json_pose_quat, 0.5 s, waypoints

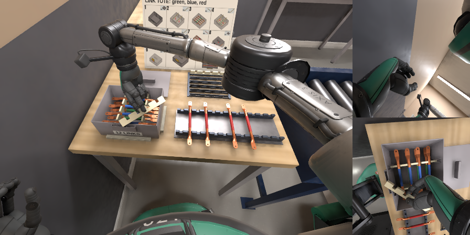R 447 40 95, -66 -39 -64, 55 34 -76, 2, tips 15 38 124, 24 54 125, 6 54 125, -10 40 61, -21 40 55. L 205 245 193, 65 -45 61, -16 -87 -46, 21, tips 15 -29 124, 21 -64 126, 4 -65 125, -12 -65 122, -28 -67 110. Base. Head -10 49. Camera 114 -13 481, 58 -11 -81, -17 -99 1
{"right": {"position": [0.447, 0.040, 0.095], "rotation": [0.210, -0.446, -0.790, 0.365], "gripper": 0.002, "thumb": [0.015, 0.038, 0.124], "index": [0.024, 0.054, 0.125], "middle": [0.006, 0.054, 0.125], "ring": [-0.010, 0.040, 0.061], "little": [-0.021, 0.040, 0.055]}, "left": {"position": [0.205, 0.245, 0.193], "rotation": [0.010, -0.359, 0.254, -0.898], "gripper": 0.021, "thumb": [0.015, -0.029, 0.124], "index": [0.021, -0.064, 0.126], "middle": [0.004, -0.065, 0.125], "ring": [-0.012, -0.065, 0.122], "little": [-0.028, -0.067, 0.110]}, "base": [0.000, 0.000, 0.000], "head": [-0.168, 0.850]}

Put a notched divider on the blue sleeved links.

{"right": {"position": [0.447, 0.040, 0.105], "rotation": [0.207, -0.447, -0.791, 0.362], "gripper": 0.000, "thumb": [0.017, 0.051, 0.120], "index": [0.023, 0.050, 0.124], "middle": [0.005, 0.049, 0.122], "ring": [-0.010, 0.041, 0.057], "little": [-0.021, 0.040, 0.053]}, "left": {"position": [0.205, 0.244, 0.192], "index": [0.021, -0.065, 0.126]}}
